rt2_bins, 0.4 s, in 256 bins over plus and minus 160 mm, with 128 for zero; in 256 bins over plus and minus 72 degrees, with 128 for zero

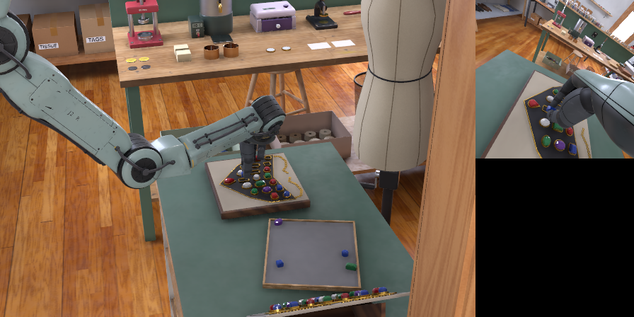R 654 215 66, -11 4 -99, 33 94 1, 0, tips 19 42 148, 21 70 150, 8 53 84, -13 49 75. Camera 53 -1232 993, 32 81 -49, 92 -39 -3

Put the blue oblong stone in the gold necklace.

0 127 135 125 128 128 134 255 129 128 128 128 127 128 128 128 128 128 128 128
